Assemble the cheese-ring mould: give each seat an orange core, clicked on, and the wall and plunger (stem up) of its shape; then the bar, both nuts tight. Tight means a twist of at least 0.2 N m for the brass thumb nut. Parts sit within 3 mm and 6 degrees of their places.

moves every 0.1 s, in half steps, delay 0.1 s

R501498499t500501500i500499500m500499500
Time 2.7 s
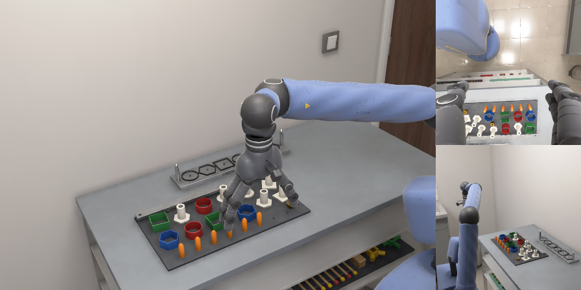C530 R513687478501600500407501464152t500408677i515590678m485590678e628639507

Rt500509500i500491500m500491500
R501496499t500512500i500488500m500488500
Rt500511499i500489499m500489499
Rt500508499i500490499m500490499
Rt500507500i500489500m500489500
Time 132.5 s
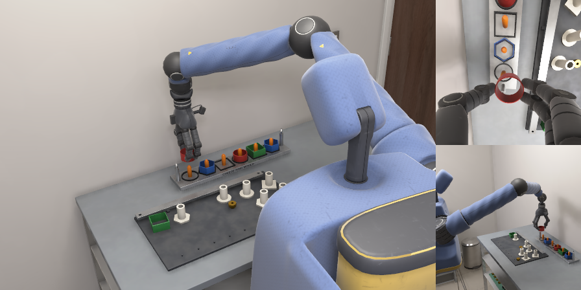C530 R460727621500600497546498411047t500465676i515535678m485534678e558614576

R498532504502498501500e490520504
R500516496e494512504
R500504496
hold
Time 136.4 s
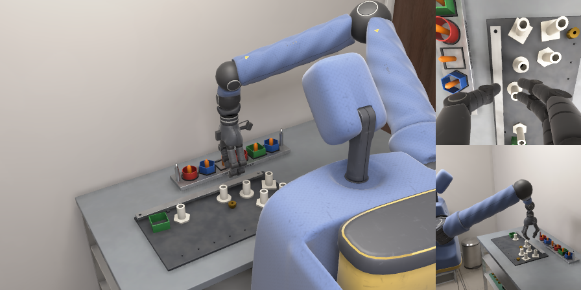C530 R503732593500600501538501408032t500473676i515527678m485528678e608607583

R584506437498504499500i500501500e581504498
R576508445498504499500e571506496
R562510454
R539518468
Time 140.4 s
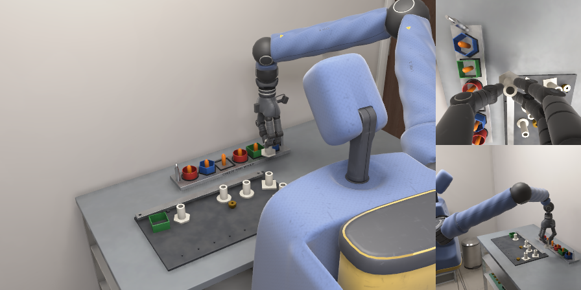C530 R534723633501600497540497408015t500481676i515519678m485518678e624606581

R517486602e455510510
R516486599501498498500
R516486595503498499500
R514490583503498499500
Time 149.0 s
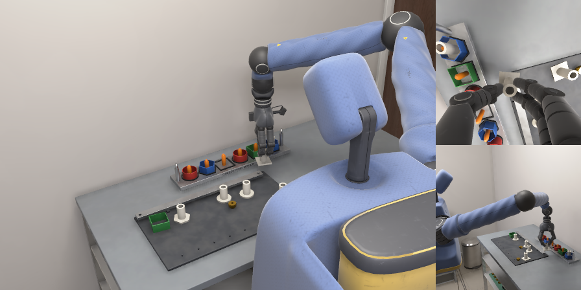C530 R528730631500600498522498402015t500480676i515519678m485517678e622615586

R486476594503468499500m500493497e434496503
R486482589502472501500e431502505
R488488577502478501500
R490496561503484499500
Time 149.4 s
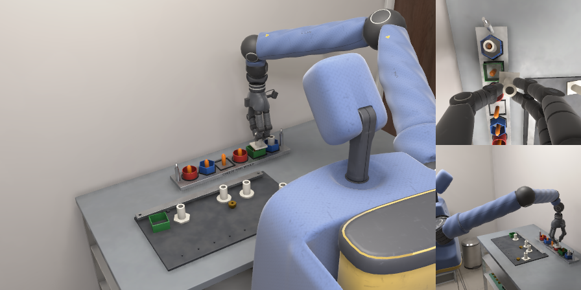C530 R525726651500600498543498410015t500480676i515518678m485517678e608614586

R495508535
R497516514
R499512502
hold
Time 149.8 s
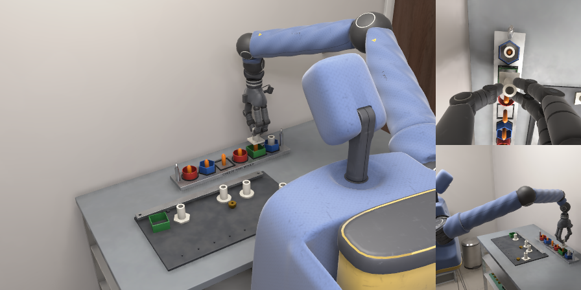C530 R524728658501600498547498412015t500480676i515518678m485517678e604616587

hold
hold
R499500497503500499500
R496504498503500497500
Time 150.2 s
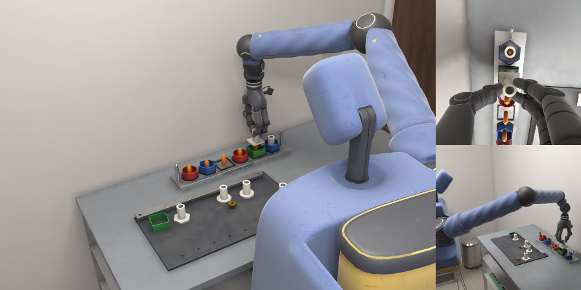C530 R524729658501600499547499412015t500480676i515518678m485517678e604616587

hold
R499502497
R501508498
R499516497
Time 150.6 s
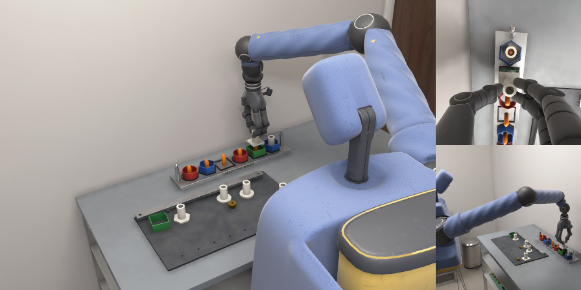C530 R524730658502600500547499412015t500480676i515518678m485517678e603617588

R499520497
R499522497
R499522497
R499522497
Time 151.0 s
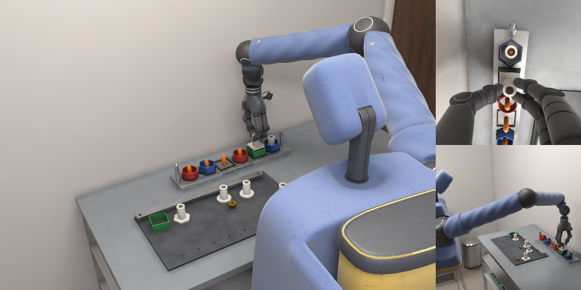C530 R523735658502600500547499412015t500480676i515518678m485517678e603620589

R499522497
R499520497
R499516497
R499514497
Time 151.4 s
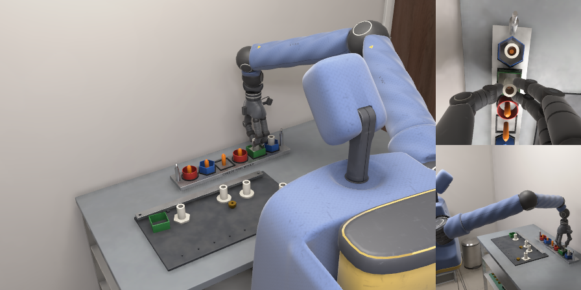C530 R523741658502600500547499412015t500480676i515518678m485517678e603623590

hold
hold
hold
R499500497t500507497i500494498m500495498
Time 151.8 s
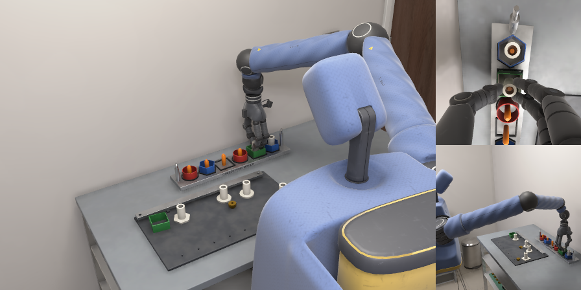C530 R523742658502600500547499412015t500480676i515518678m485517678e603624590

Rt500502499i500498499m500498499
Rt500499500i500501500m500501500
Rt500498500i500502500m500502500
Rt500497500i500503500m500503500
R500496496t500496500i500504500m500504500
R500482496t500493500i500508500m500509500
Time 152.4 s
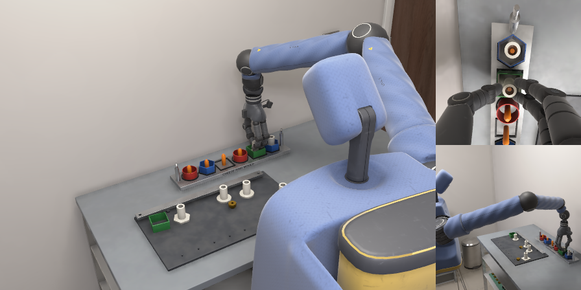C530 R523743658502600500547499412021t500477676i515521678m485520678e603624590

R500466496
R496452483
R494450467
R487464441e513472490
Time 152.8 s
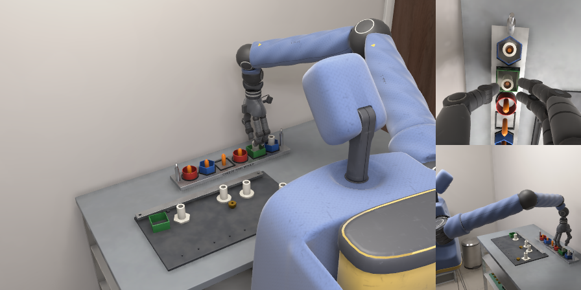C530 R523736656502600500547499412034t500471677i515528678m485527678e605621589

R482484417
R479494403
R478500399497500501500
R477500396
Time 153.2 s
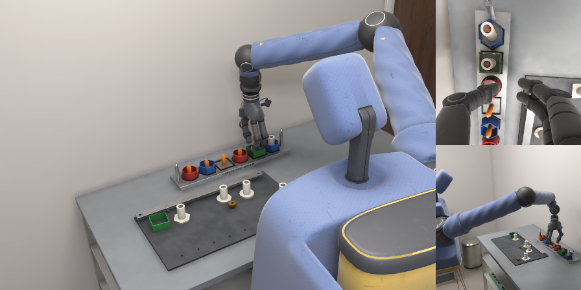C530 R519733636502600501547500412035t500471676i515528678m485528678e612615587

R478500394499500502500
R478498394e516496498
R478498394e508494497
R476498393497500501500e503498499
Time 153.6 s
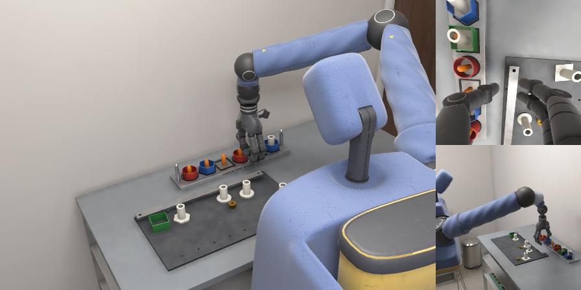C530 R515733614501600501547501412035t500471676i515528678m485528678e615613586

R479500397e500500500
R482502411
R484506427
R488514454
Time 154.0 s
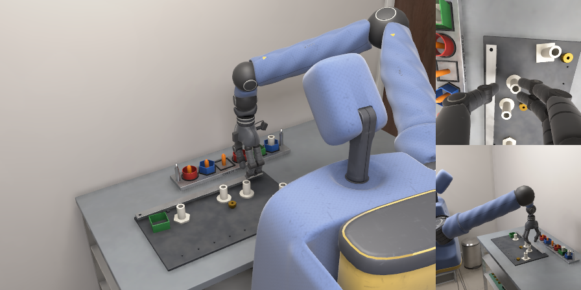C530 R511734595500600501547501412035t500471676i515528678m485528678e614613586

R494520478
R499514491
R500502496499500502500
hold
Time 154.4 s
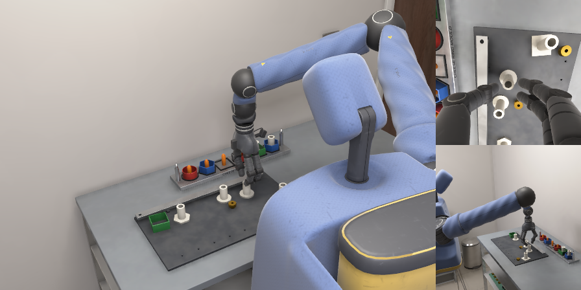C530 R511737592500600500547500412035t500471676i515528678m485528678e614615587

hold
R498512499
R499528502501498498500t500504500i500496500m500497500
R499532502t500505500i500495500m500496500
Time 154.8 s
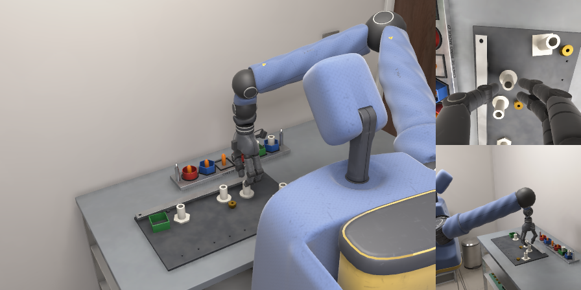C530 R511740592500600500548500412034t500471676i515528678m485528678e613617587

R498526499
R499514497t500505500i500495500m500496500
Rt500505500i500495500m500496500
Rt500505500i500495500m500496500
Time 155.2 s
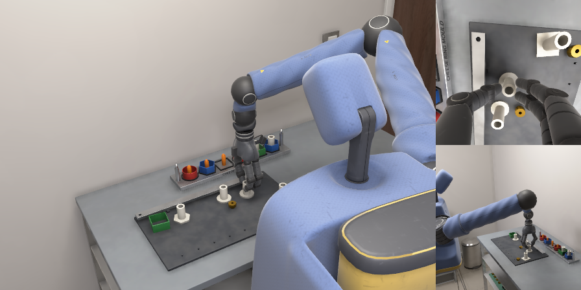C530 R511744593500600500548500412024t500477676i515522678m485523678e612619588

Rt500505500i500495500m500496500
Rt500499500i500501500m500496500
Rt500502499i500499499m500499500
Rt500506498i500496498m500498499
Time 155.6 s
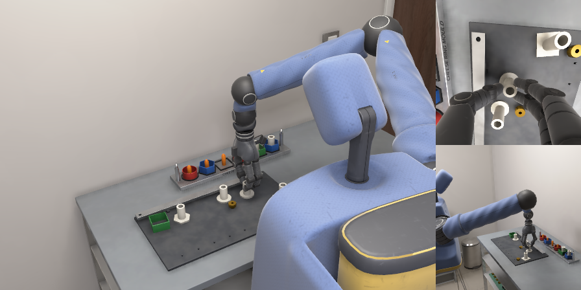C530 R511744593500600500548500412019t500478677i515520678m485520678e612619588

Rt500509497i500494498m500497499
hold
Rt500506498m500496499
R499494497i500494499
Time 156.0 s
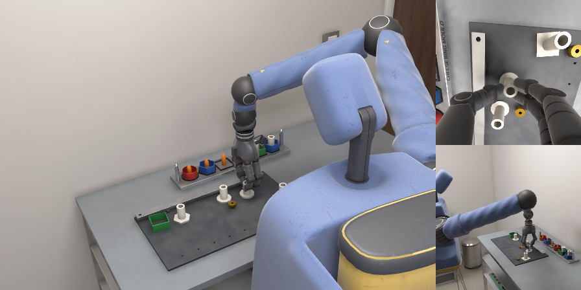C530 R511744593500600500548500412017t500481676i515519678m485520678e612619588

R499482497m500495498
R498468499e505482493
R499458508e504476491
R498458521e503482493
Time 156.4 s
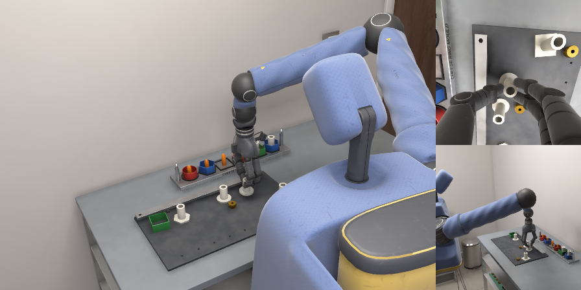C530 R511739594500600501548500412016t500481676i515519678m485520677e613615587

R496466548498500499500e499494497
R495474576e494498500
R496476595498500499500e485498500
R495472604e478498500
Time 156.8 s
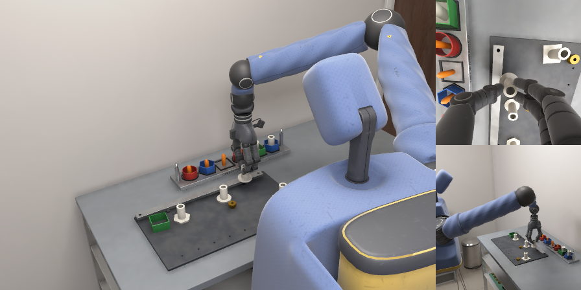C530 R510734606500600499548499412016t500481676i515519678m485520677e612614586

R494470605500500500500e470500501
R493472607500500500500e463502500
R495474608t500508497i500494497e454506501
R494478605500500500500t500509497i500493497m500494498e445510502
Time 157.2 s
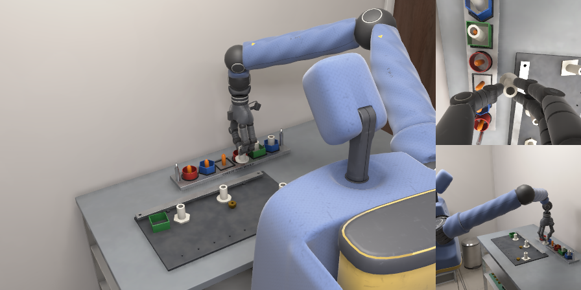C530 R509727632500600497548497412016t500481676i515519678m485520677e604613586

R495484593e445512502
R495492576i500493498
R496506546
R497518518
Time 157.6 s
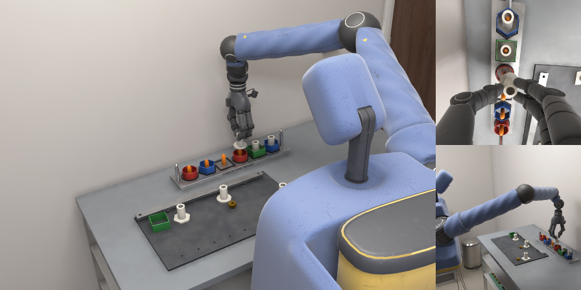C530 R508726648500600496548496412016t500481676i515519678m485520677e596615586

R500516504t500507497i500494498m500495498
Rt500505498i500495498m500496499
hold
Rt500506498
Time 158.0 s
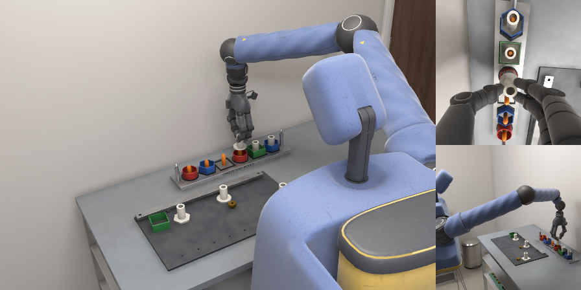C530 R508729650500600497548497412016t500481676i515519678m485520678e594617587

hold
hold
R496500498501500498500
R496502498502500496500
R496502498
